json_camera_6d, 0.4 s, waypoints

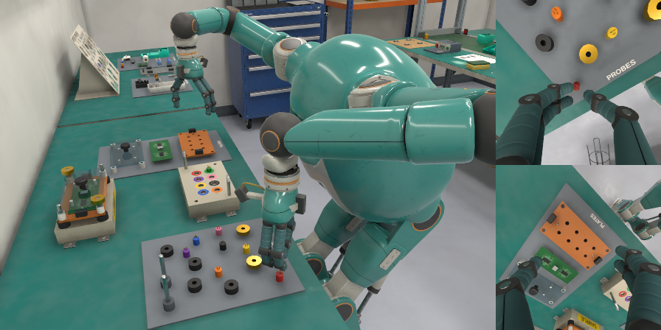R -167 -179 1235, 5 88 47, 87 20 -46, 110, tips 0 -64 146, 12 63 147, -12 63 147. L 58 166 738, 2 91 41, 42 -38 83, 14, tips 0 16 146, 12 -15 146, -12 -15 147. Base. Camera 1347, -5 -88 -46
{"right": {"position": [-0.167, -0.179, 1.235], "rotation": [0.495, -0.426, 0.758, 0.868, 0.197, -0.456], "gripper": 0.110, "thumb": [0.000, -0.064, 0.146], "index": [0.012, 0.063, 0.147], "middle": [-0.012, 0.063, 0.147]}, "left": {"position": [0.058, 0.166, 0.738], "rotation": [-0.909, -0.158, 0.386, 0.417, -0.380, 0.826], "gripper": 0.014, "thumb": [0.000, 0.016, 0.146], "index": [0.012, -0.015, 0.146], "middle": [-0.012, -0.015, 0.147]}, "base": [0.000, 0.000, 0.000]}

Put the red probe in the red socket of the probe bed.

{"right": {"position": [-0.167, -0.179, 1.235], "rotation": [0.494, -0.426, 0.758, 0.868, 0.197, -0.456], "gripper": 0.110, "thumb": [0.000, -0.064, 0.146], "index": [0.012, 0.063, 0.147], "middle": [-0.012, 0.063, 0.147]}, "left": {"position": [0.059, 0.188, 0.746], "rotation": [-0.913, -0.154, 0.379, 0.409, -0.382, 0.829], "gripper": 0.014, "thumb": [0.000, 0.016, 0.146], "index": [0.012, -0.015, 0.146], "middle": [-0.012, -0.015, 0.146]}, "base": [0.000, 0.000, 0.000]}
